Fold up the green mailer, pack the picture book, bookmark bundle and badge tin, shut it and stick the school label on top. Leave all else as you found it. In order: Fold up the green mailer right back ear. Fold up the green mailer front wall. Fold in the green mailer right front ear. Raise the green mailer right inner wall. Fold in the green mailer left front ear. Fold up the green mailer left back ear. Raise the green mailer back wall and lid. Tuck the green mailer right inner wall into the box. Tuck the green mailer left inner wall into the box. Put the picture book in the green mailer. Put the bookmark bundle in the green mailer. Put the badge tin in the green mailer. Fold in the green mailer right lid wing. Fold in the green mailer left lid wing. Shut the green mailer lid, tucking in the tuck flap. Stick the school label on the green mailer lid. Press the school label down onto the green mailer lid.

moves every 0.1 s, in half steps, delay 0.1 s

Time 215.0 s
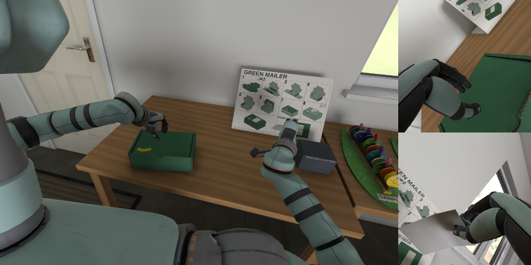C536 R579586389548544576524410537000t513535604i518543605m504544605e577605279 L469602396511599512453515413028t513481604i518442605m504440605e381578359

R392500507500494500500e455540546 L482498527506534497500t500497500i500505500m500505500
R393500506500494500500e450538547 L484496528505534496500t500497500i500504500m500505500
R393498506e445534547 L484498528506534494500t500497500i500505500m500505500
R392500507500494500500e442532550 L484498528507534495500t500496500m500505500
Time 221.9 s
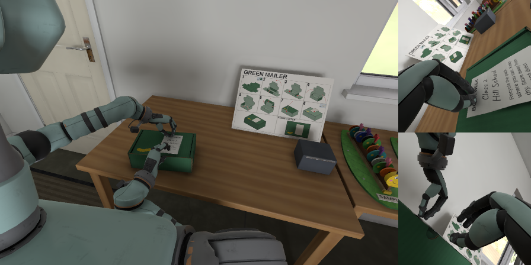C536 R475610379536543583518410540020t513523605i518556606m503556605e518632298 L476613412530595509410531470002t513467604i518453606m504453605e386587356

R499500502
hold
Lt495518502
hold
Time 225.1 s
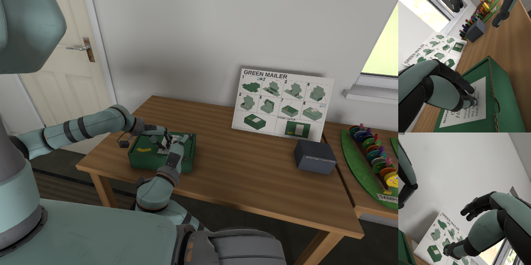C536 R494595370536544583518410540055t512505605i518572606m503573605e534632293 L474612390529595510410531470004t512469605i518453606m504453605e374589352

L501514498
Lt500501500
L501496498
L500472500t501504501
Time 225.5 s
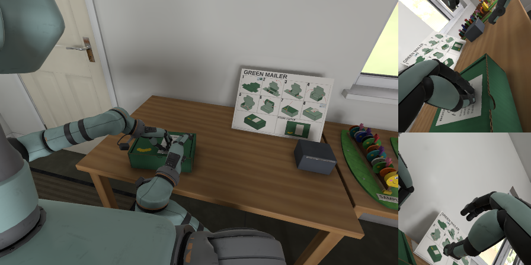C536 R494596370536544583517410540055t512505605i518572606m503573605e534632293 L474614390529595510410531470000t512466604i518453606m504453605e374590352

L492454498t501506501i500498500m500498500
L474452492t500503500
L460458489t500504500i500496500m500495500
L451464488
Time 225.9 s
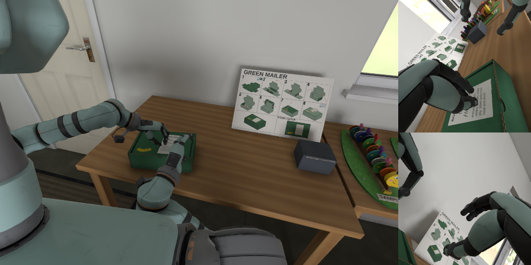C536 R495596370536544582518410540055t512505605i518572606m503573605e534632293 L469605389529595510410531470008t513471605i518451606m504451605e369584352

L449470489t500504500i500496500m500496500
L448470491t500504500i500496500m500496500
L448468491t500504500i500496500
L449468489t500505500i500495500m500495500
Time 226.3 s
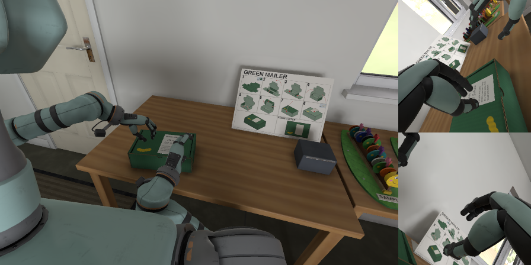C536 R494596370536544582518410540055t512505605i518572606m503573605e534632293 L459599388529595510410531470016t513475605i518447606m504446605e361580349

L447470488
L446470490t500505500i500495500m500495500
L461476492
L484488496
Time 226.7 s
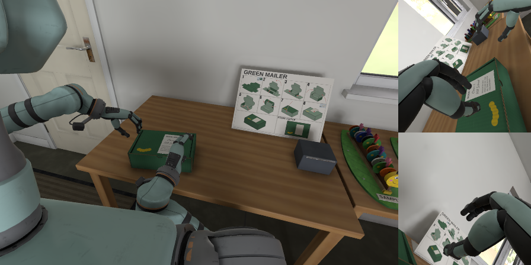C536 R494596370536544583517410540055t512505605i518572606m503573605e534632293 L447593386530595510410531470026t513480605i518441606m504441605e351575343

hold
hold
hold
hold
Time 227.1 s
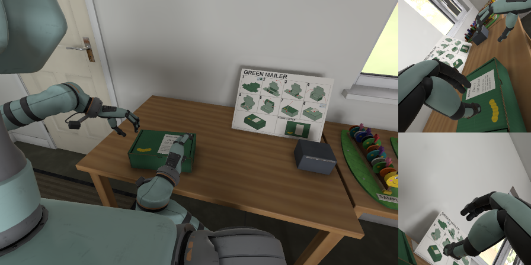C536 R494596370536544582518410540055t512505605i518572606m503573605e534632293 L446592386529595509410531470029t512482605i518440606m504440605e349574342

hold
R502496497
hold
hold
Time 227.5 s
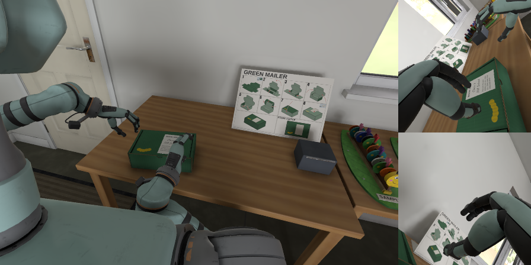C536 R494595370536544582518410540055t512505605i518572606m503573605e534632293 L446592386529595509410531470029t512482605i518440606m504440605e349574342

hold
hold
hold
hold
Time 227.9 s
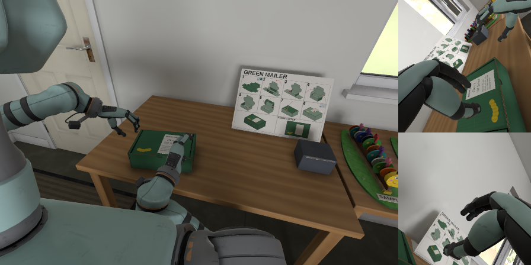C536 R494595370536544582518410540055t512505605i518572606m503573605e534632293 L446592386529595509410531470029t512482605i518440606m504440605e349574342

done
